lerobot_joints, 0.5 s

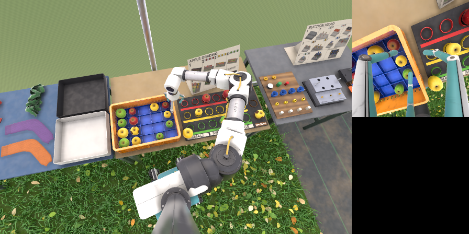R joints 78 47 -102 89 -102 68 18, 518 -216 145, 3 -2 -100, -88 -47 -2, 83, tips 0 -48 199, 41 24 200, -41 24 199. Torso joints 494. Base. Camera 29 -32 1253, 33 -14 -93, -39 -92 0
{"j1.pos": 77.6, "j2.pos": 46.8, "j3.pos": -102.3, "j4.pos": 89.4, "j5.pos": -101.7, "j6.pos": 68.4, "j7.pos": 18.5, "grip.pos": 47, "thumb_x.pos": 0.0, "thumb_y.pos": -47.6, "thumb_z.pos": 199.5, "index_x.pos": 41.3, "index_y.pos": 24.5, "index_z.pos": 199.6, "middle_x.pos": -41.2, "middle_y.pos": 24.0, "middle_z.pos": 198.9, "t1.pos": 494.0, "forward.pos": 0.0, "left.pos": 0.0, "turn_left.pos": 0.0}

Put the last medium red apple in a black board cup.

{"j1.pos": 76.5, "j2.pos": 29.5, "j3.pos": -100.2, "j4.pos": 81.4, "j5.pos": -101.1, "j6.pos": 72.0, "j7.pos": 36.0, "grip.pos": 48, "thumb_x.pos": 0.0, "thumb_y.pos": -47.5, "thumb_z.pos": 199.5, "index_x.pos": 41.0, "index_y.pos": 24.4, "index_z.pos": 199.2, "middle_x.pos": -41.5, "middle_y.pos": 24.1, "middle_z.pos": 198.9, "t1.pos": 493.8, "forward.pos": 0.0, "left.pos": 0.1, "turn_left.pos": 0.0}
